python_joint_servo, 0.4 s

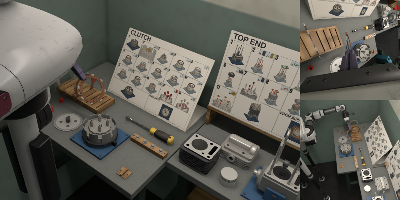R joints -88 79 80 106 -119 -84 -8, 655 141 967, 8 -65 -76, -22 -75 62, 2. Torso joints 647. Base. Camera -182 -522 1643, 74 33 -59, 45 -89 6
arm.servo_j([-1.532, 1.384, 1.404, 1.852, -2.079, -1.473, -0.134])
arm.gripper.move(0.002)
torso.move(0.647)
base.move(0.000, 0.000, 0.000)

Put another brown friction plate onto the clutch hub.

arm.servo_j([-1.604, 1.154, 1.491, 1.872, -2.365, -1.572, -0.151])
arm.gripper.move(0.000)
